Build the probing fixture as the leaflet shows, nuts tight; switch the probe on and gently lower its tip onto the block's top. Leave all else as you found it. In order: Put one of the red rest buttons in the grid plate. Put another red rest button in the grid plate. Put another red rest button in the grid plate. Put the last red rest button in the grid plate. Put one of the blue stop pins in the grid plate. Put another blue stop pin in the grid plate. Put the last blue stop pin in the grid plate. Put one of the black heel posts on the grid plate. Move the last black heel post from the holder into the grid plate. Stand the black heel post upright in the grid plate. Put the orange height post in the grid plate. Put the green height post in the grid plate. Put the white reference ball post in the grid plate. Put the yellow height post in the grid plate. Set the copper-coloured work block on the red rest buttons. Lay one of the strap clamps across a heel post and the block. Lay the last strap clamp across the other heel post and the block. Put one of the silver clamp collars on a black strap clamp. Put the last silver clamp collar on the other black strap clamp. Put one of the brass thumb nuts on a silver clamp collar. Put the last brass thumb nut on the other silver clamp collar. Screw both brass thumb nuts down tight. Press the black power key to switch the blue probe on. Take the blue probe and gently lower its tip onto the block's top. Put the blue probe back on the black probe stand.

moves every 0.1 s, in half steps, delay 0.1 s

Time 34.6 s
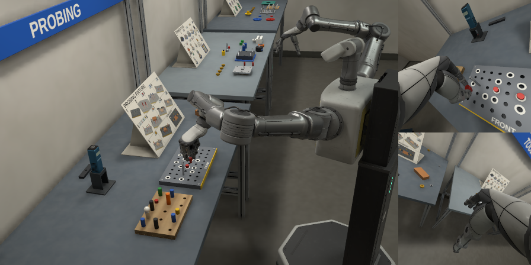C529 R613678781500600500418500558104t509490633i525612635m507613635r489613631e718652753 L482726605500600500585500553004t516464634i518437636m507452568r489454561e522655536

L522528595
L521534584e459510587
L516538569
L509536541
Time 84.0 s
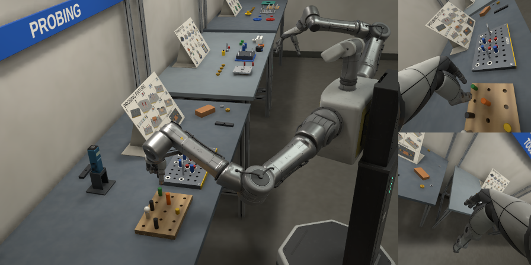C529 R613677781500600500418500558104t509490633i525612635m507613635r489613631e718652753 L450722555501600501536501407015t515471634i517427636m507453580r489456571e536697511

L470536446497490503500
L486538474
L497530492
L501514499
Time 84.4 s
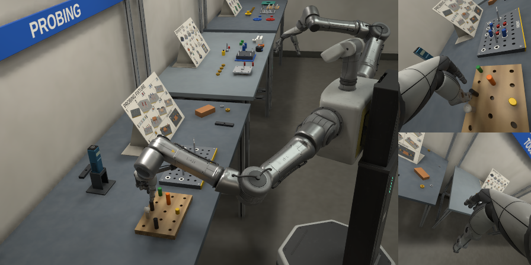C529 R613677781500600500418500558104t509490633i525612635m507613635r489613631e718652753 L445731545500600501541501409015t515471634i517427636m507453580r489456571e536700512

hold
hold
hold
L503498500500498500500
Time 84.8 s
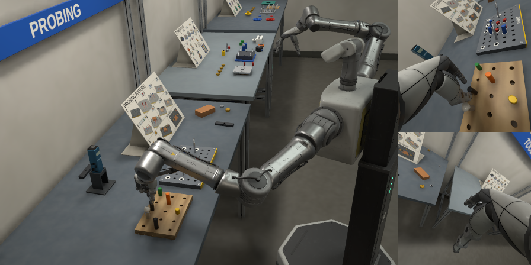C529 R613677781500600500418500558104t509490633i525612635m507613635r489613631e718652753 L444732545500600500541500409015t515471634i517427636m507453580r489456571e536701512

hold
L503496500500500500500
hold
L501502501
